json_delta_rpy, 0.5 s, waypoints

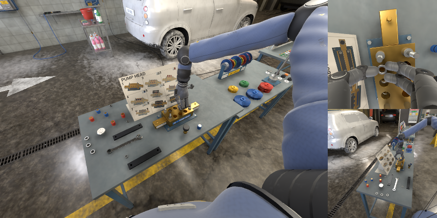R 714 -298 68, 0 0 -100, -99 -11 0, 14, tips 0 -21 159, 15 15 160, -15 15 160. Base. Head -15 46. Camera 134 -28 696, 67 -18 -72, -26 -97 0

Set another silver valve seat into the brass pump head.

{"arm": {"position": {"x": 0.2, "y": 0.4, "z": -0.2}, "grip": 0.14, "thumb": {"thumb_x": 0.0, "thumb_y": -4.8, "thumb_z": 0.1}, "index": {"index_x": 0.0, "index_y": 5.2, "index_z": 0.2}, "middle": {"middle_x": 0.0, "middle_y": 4.9, "middle_z": 0.1}}}
